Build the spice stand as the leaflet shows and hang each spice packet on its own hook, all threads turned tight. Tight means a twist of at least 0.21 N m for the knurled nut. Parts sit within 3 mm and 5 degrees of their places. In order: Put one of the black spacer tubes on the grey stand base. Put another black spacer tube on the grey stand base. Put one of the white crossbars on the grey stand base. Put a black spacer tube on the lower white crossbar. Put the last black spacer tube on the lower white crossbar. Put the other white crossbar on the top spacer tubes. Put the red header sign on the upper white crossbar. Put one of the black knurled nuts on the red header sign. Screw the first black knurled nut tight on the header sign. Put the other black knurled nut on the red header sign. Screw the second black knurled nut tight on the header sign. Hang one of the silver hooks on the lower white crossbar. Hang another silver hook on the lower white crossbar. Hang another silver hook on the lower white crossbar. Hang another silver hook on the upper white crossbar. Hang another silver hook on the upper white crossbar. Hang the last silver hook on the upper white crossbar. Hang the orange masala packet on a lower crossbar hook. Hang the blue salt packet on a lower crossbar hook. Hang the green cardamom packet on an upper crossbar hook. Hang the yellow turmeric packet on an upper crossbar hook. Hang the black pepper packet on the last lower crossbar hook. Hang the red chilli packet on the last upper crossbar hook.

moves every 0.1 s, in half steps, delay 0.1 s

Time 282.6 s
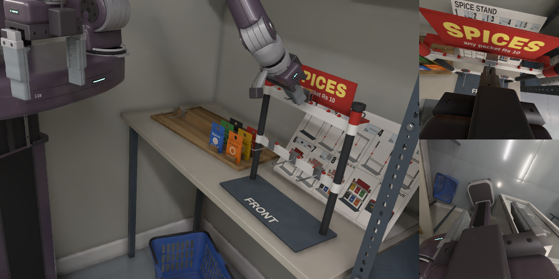C524 R441546395500600500452500412094e392447421 L564566478562569537551500414003e485477479

L499508501
L499512501
L497518500
L497522500
L497514500
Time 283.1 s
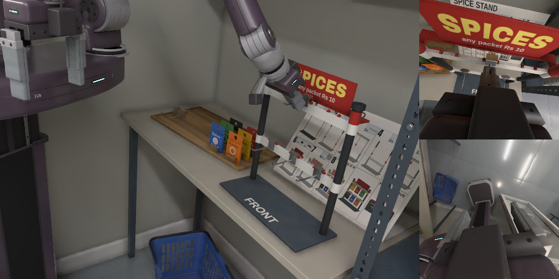C524 R440546395500600500452500412094e392447421 L564570478562569537551500414003e487480478

hold
hold
hold
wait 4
L497498500501500499519
hold
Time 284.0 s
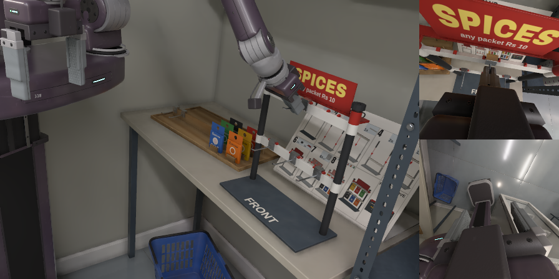C524 R440546395500600500452500412094e392447421 L564571478562569537551500414013e487480478

hold
hold
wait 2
L486478495
L473462488
L467458491
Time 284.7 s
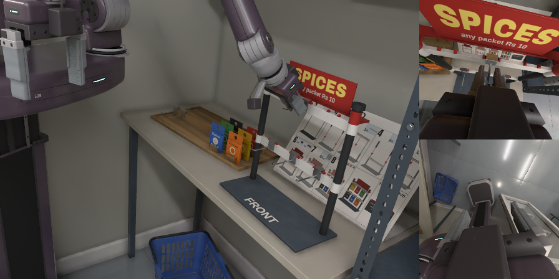C524 R441546395500600500452500412094e392447421 L562569477563568537551500414022e484477478

L467466502
L462482525
L458500549499498501500
L453516571499496501500
L447528586500496503500
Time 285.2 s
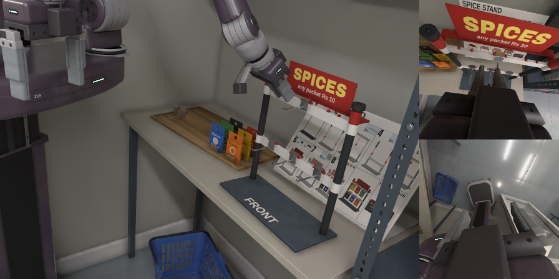C524 R440546395500600500452500412094e392447421 L552564483562569537552500414022e478471483

L446536590500496503500
L446540590499496504500
L450540588500494506500
L450540588500494506500
L452540590500496506500
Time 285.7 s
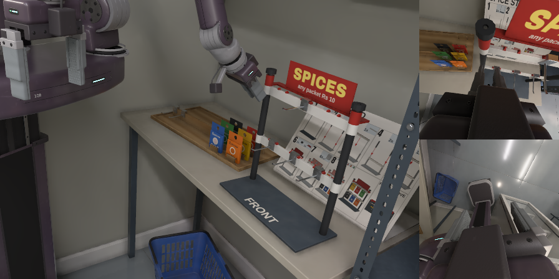C524 R440546395500600500452500412094e392447421 L539575507558571539555501416022e477472494

Re500502500 L452540590499496504500e494522552
L453542588499496504500
L453542588497496506500
L453540588497496506500
L453542588497498506500
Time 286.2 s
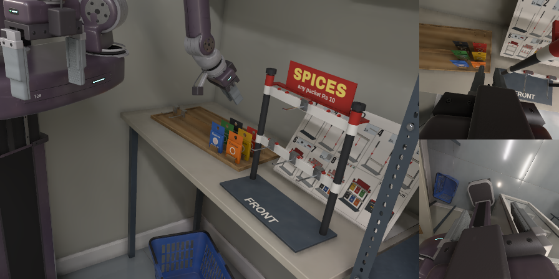C524 R440546395500600500452500412094e392447421 L527587532553575539557502418022e476478510

L455542587499498504500
L455542587499496504500
L456540588499496504500
L453542588496496504500
L452542587496496504500
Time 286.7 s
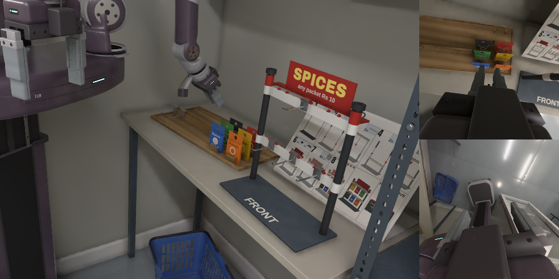C524 R440546395500600500452500412094e392447421 L514599556549578539559503419022e474487529

L452540587497496503500
L452540587497496503500
L452542587497496503500
L453540586
L453538586499498501500
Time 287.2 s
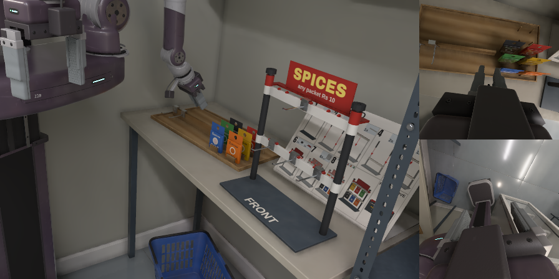C524 R440546395500600500452500412094e392447421 L501611579545581536561501421022e466497550

L452538587497498500500
L450540588497496500500
L449540587499496501500
L450540586
L450540586500496503500
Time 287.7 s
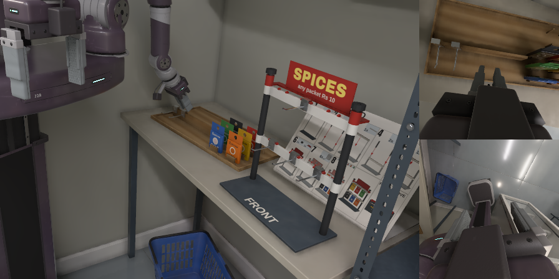C524 R440546395500600500452500412094e392447421 L488622603544583535563499422022e454509567

L452538581
L460530567500498503500
L472520548
L486508526501498501500
hold
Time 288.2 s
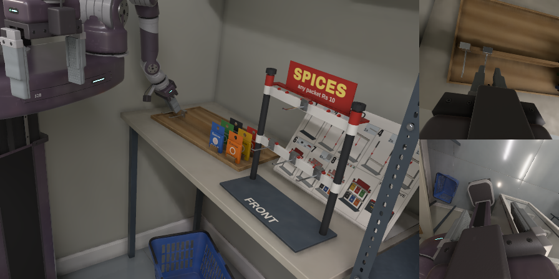C524 R440546395500600500452500412094e392447421 L477631620542584535564499423022e447518575

L500498500
hold
hold
hold
L501498499
L503498497
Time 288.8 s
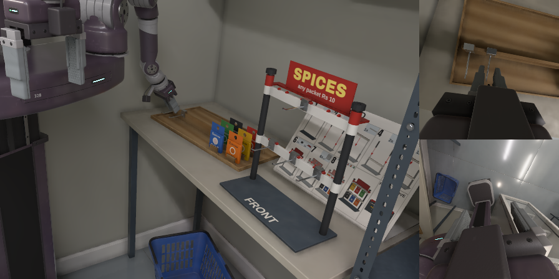C524 R440546395500600500452500412094e392447421 L477631620542584535565500424022e447518575

L503498497
hold
hold
L506508503
L511520508
L517530514501500501500
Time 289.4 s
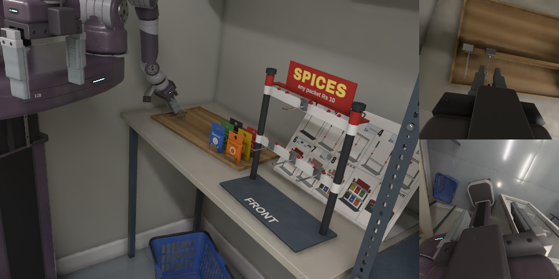C524 R440546395500600500452500412094e392447421 L478633621542584535565500424022e449521576

L517534514
L516530513
L511522508
L507512504
L501502501
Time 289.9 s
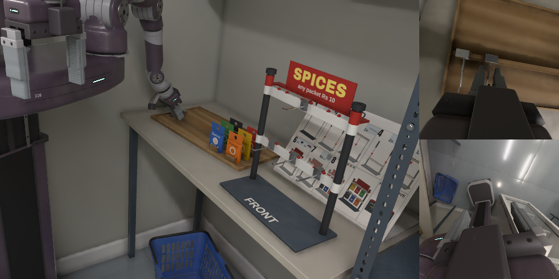C524 R440546395500600500452500412094e392447421 L482641625541584536565501424022e451529577

hold
L499496499501500499478
hold
hold
hold
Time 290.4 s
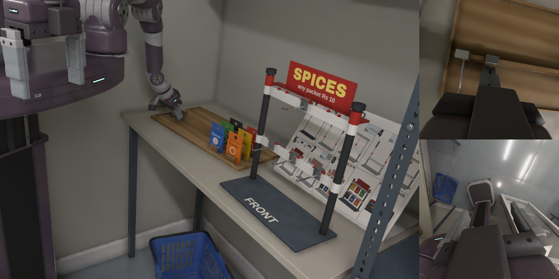C524 R440546395500600500452500412094e392447421 L482641625542583536565501424003e451529577

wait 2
L500474497
L500450497
L501438496
L504438487501500501500
L515438464500500503500
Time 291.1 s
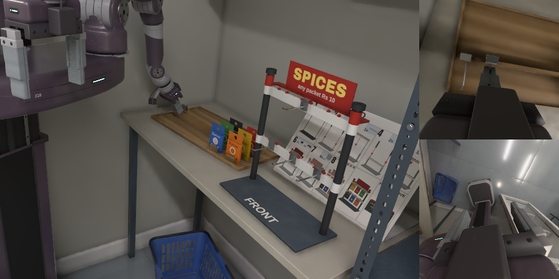C524 R440546395500600500452500412094e392447421 L482631624542583537565501424003e451518575

L526440442500500506500
L533446423500502506500
L540450410499502504500
L542454405499504504500
L541456403497504506500
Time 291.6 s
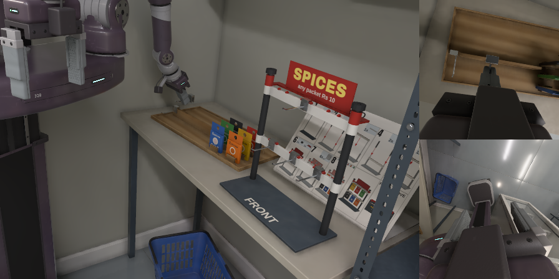C524 R440546395500600500452500412094e392447421 L491616607538585537565504424003e459501561

L541456403496504504500e529450427
L540458405497504503500e524454426
L540458405497504503500e520458425
L541456403497504503500
L540458402497504503500
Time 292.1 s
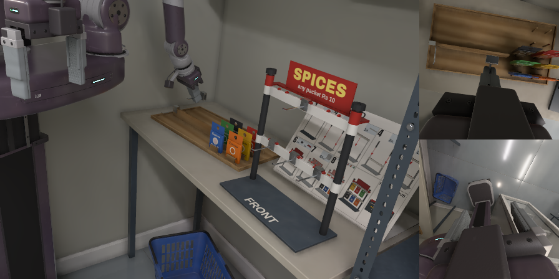C524 R440546395500600500452500412094e392447421 L502605581536587534562505422003e465489541

L538458403497502503500
L538458403497502503500
L538456403497504503500
L537456402499504501500
L537458402500504500500
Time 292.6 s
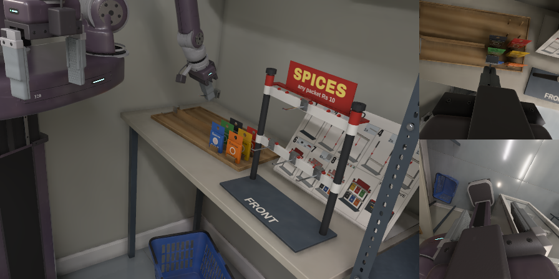C524 R440546395500600500452500412094e392447421 L512593556535588533560505420003e470477523

L537458402499506499500
L537456402499506499500
L535456403499506499500
L535458403499506499500
L540456405500506497500
